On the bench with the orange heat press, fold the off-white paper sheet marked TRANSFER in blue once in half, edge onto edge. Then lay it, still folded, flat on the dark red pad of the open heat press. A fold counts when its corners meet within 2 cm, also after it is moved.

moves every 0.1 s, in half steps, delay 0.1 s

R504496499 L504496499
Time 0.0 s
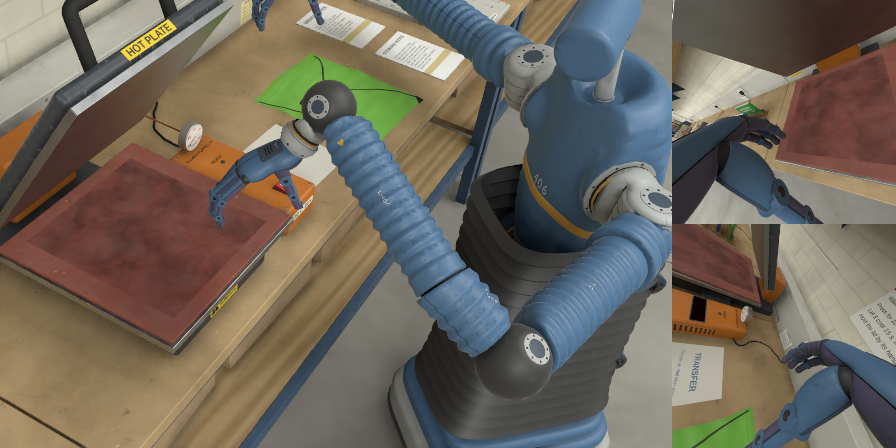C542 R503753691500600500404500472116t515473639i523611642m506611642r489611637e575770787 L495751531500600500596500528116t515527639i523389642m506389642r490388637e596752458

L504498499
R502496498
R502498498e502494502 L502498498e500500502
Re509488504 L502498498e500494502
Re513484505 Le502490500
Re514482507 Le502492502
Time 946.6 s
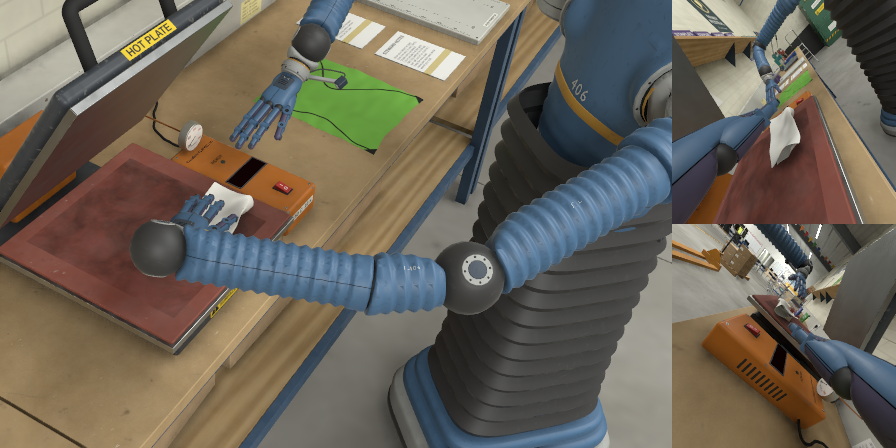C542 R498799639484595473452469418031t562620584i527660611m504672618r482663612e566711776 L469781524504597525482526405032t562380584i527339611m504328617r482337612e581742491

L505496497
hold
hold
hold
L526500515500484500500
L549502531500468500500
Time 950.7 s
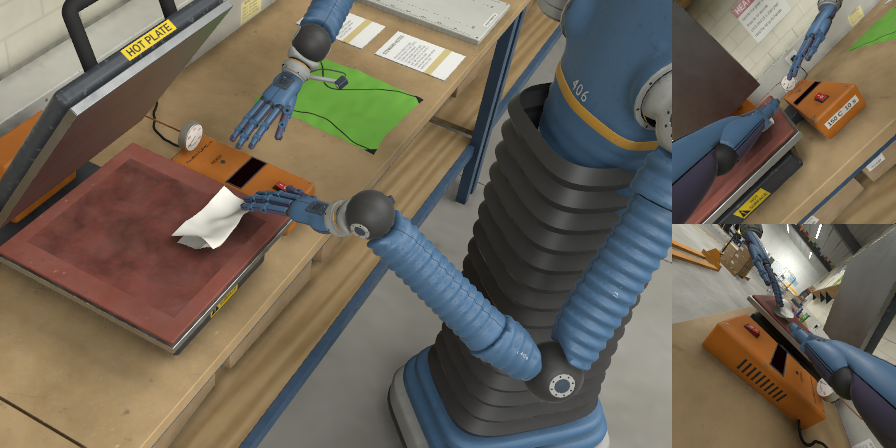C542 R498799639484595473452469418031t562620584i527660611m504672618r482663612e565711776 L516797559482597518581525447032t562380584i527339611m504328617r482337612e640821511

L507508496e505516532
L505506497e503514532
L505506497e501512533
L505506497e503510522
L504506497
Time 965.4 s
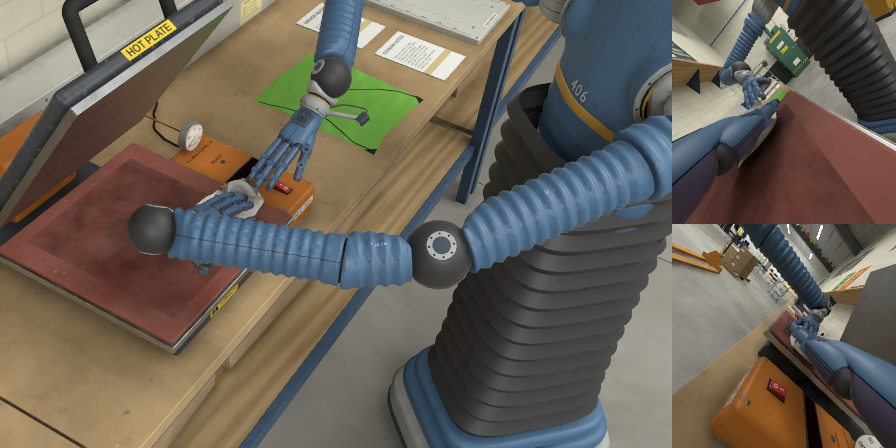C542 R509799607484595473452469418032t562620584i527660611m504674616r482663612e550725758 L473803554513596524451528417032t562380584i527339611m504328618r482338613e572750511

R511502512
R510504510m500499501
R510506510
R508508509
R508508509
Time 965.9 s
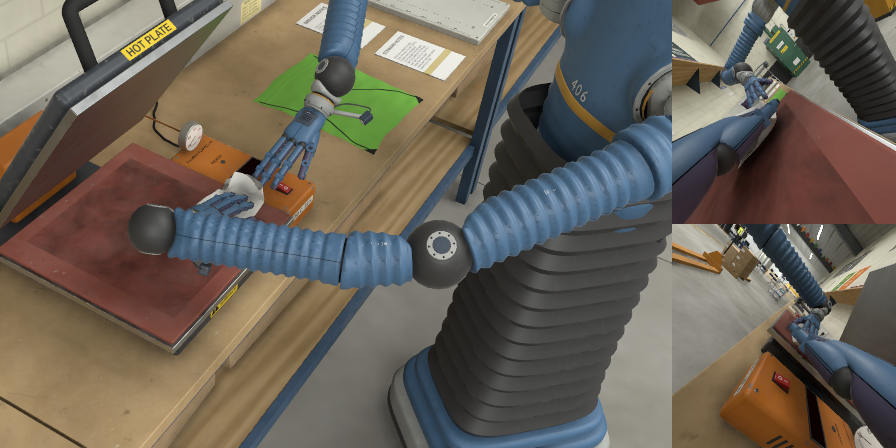C542 R512801610484595473452469418031t562620584i527660611m504672618r482663612e552726761 L473803554513596524451528417032t562380584i527339611m504328617r482338613e572750511

R508508507
R506510507
R505512505
R505512503
R504512501e497502496
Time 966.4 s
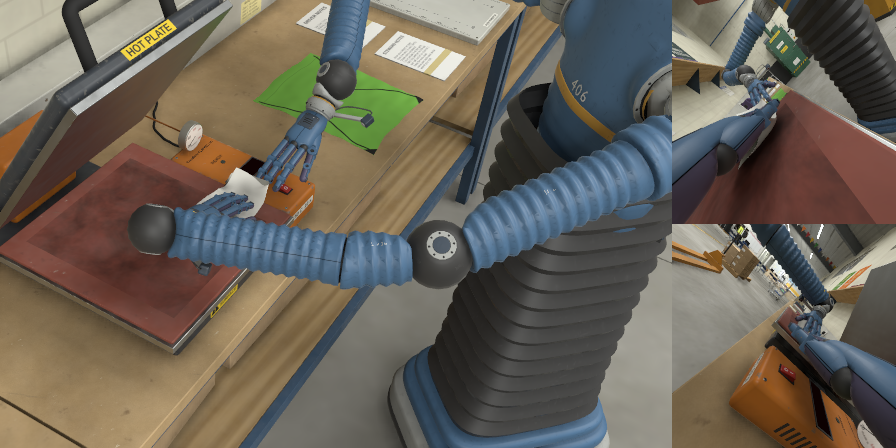C542 R513804612484595473452469418031t562620584i527660611m504672618r482663612e554728762 L473803554513596524451527417032t562380584i527339611m504328617r482338613e572750511

R504512501 Lm499507507
R504510499
R504512499
R508508509
R515504521 L504500497496500501500
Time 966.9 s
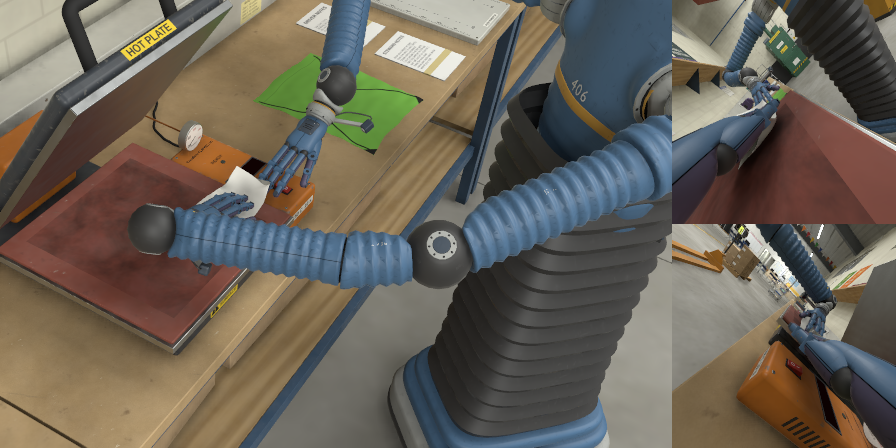C542 R513808613484595473452469418031t562620584i527660611m504672618r482663612e554729763 L473804554513596524451527417032t562380584i527339611m504328617r482338613e572750511

R520500528
R521496532
R517488533 Lm500506508
R511480532
R505474532
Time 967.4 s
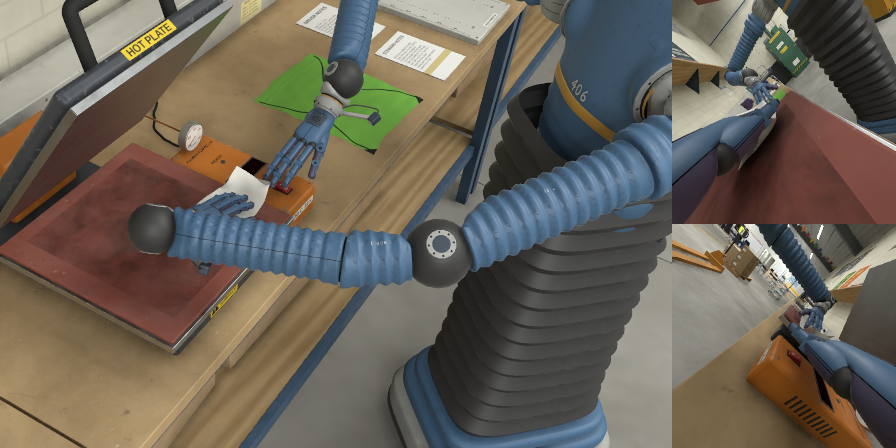C542 R517807622484595473452469418031t562620584i527660611m504672618r482663612e561727770 L473803554513596524451527417032t562380584i527339611m504327618r482338613e572750511

R496470531 Lm500506506
R480472531 Lm501504504
R466480534 Lm501505505
R459482531 Lm501506506
R459482531
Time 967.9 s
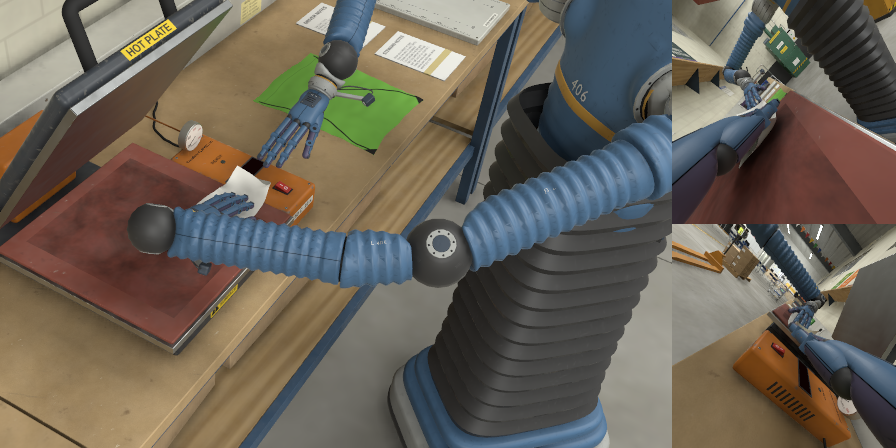C542 R512801630484595473452469418031t562620584i527660611m504672618r482663612e565722775 L473803554513596524451527417032t562380584i527339611m504327617r482338613e572750512

R457486529 Lm500507507
R457490527e496468499
R454492526
R456490524
R472492514
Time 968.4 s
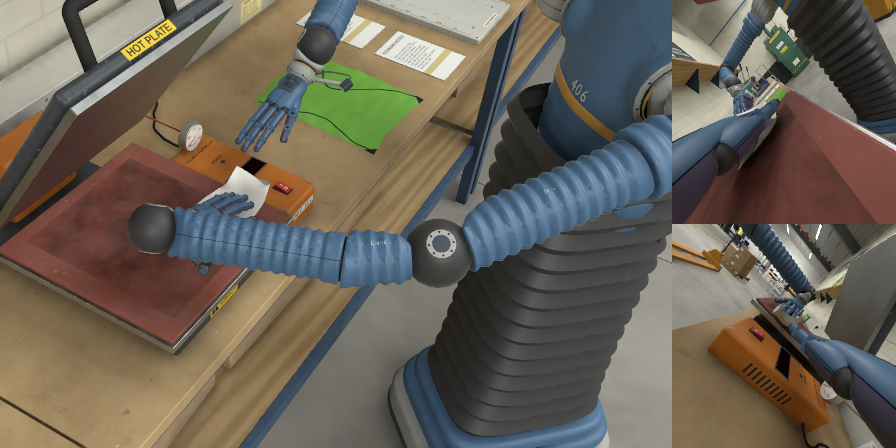C542 R499799639484595473452469418031t562620584i527660611m504672618r482663612e566712776 L473803554513596524451527417032t562380584i527339611m504328617r482338613e572750511

hold
R504498499
hold
hold
hold
L502500489
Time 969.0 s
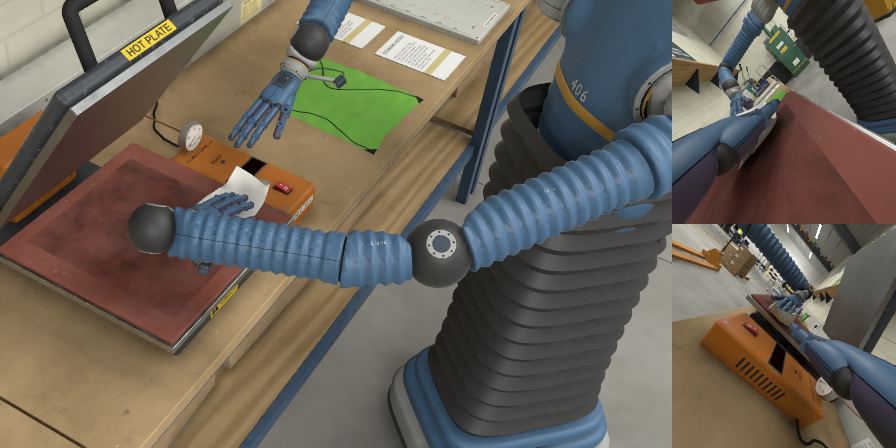C542 R497799640484595473452469418031t562620584i527660611m504672618r482663612e566711776 L473803554513596524451527417032t562380584i527339611m504328617r482338613e572750511

L500500482496498503500
L499500476496494503500
L498500472
L500500469496494501500
L498500470496494501500m501506507
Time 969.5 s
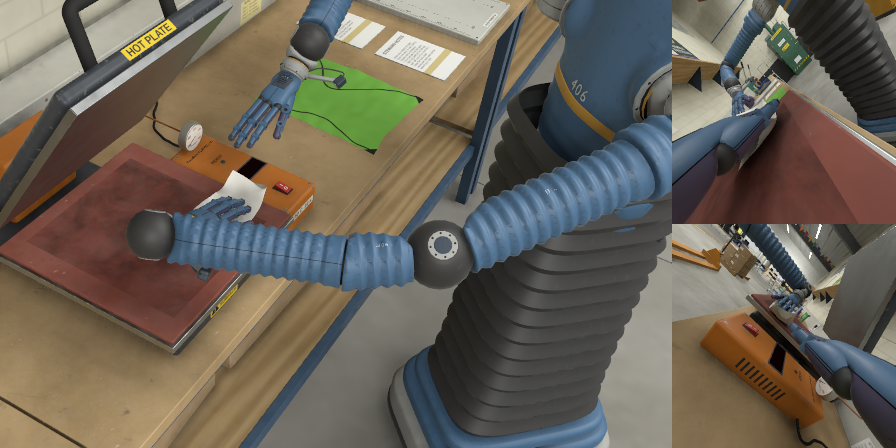C542 R497799640484595473452469418031t562620584i527660611m504672618r482663612e566711776 L472803549512596524453527416032t562380584i527339611m504328618r482338613e572749510

L498500470496494503500m501506507
L498500472496494503500
L498500470
L498500470496496501500
L496500470496494501500m500507507
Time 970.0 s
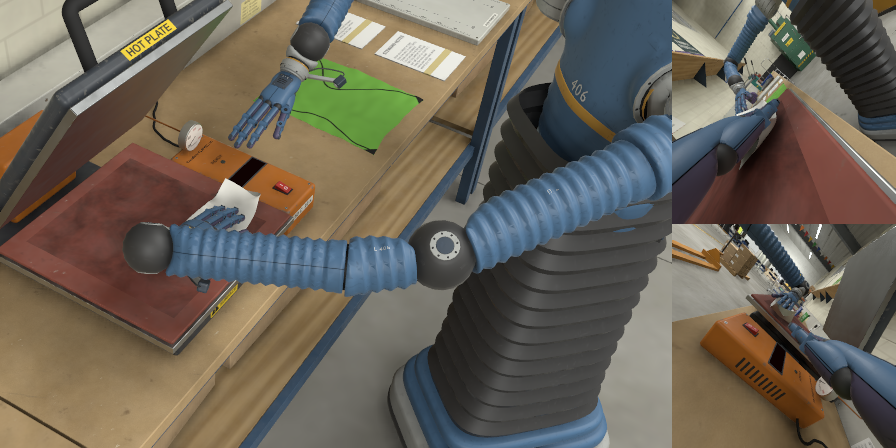C542 R497799640484595473452469418031t562620584i527660611m504672618r482663612e566711776 L471803542511596525457527414032t562380584i527339611m505327617r482338613e572747509

L497498474
L500494482
L502492491496498501500
L503490495
L504488497
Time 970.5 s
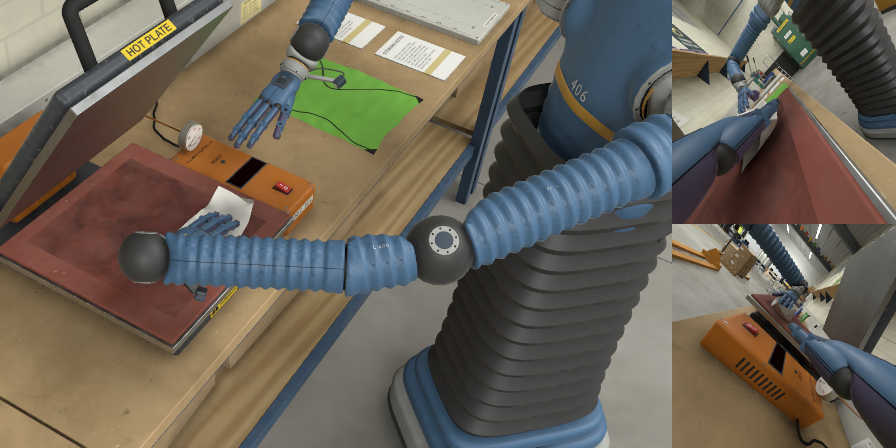C542 R497799640484595473452469418031t562620584i527660611m504672618r482663612e566711776 L470802537511596524459527413031t562380584i527339611m505330619r482338613e572746509

L504488499498500502500m499503503
L504488499m499501501
L504488499m499499499
L504488497m500496496
L504488497m500495495
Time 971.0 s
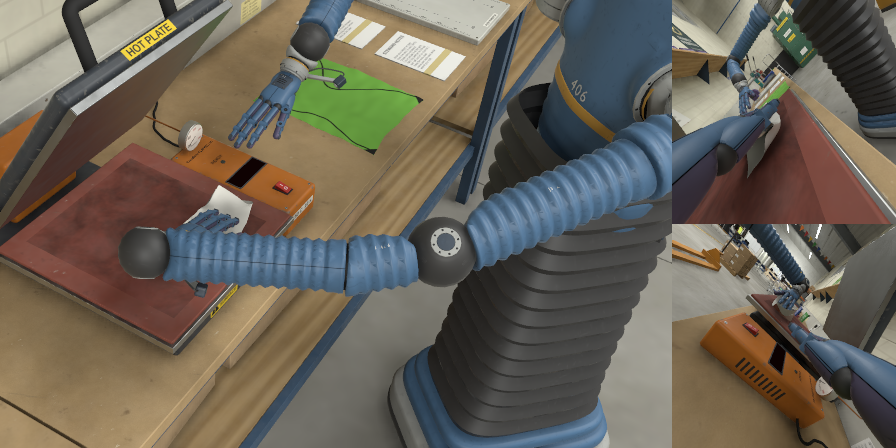C542 R497799640484595473452469418031t562620584i527660611m504672618r482663612e566711776 L469800537510597524459526412029t562380584i527339611m504333622r482338613e572745507

L504486499
L506486499
L505486497
L503484495500498500500
L502478491
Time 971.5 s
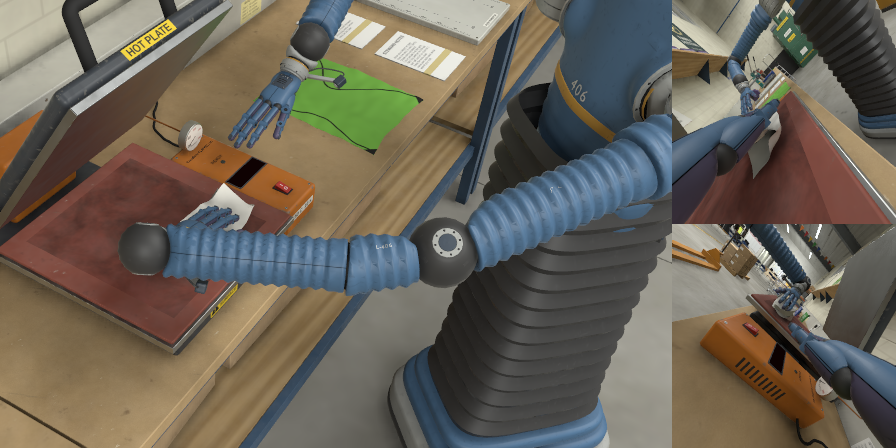C542 R497799640484595473452469418031t562620584i527660611m504672618r482663612e566711776 L469797537510597523459525412031t562380584i527339611m504328618r482338613e572744506

L501476487500496500500
L501474485500494500500
L503474483500494500500
L502472481500494502500
L503468475500488502500
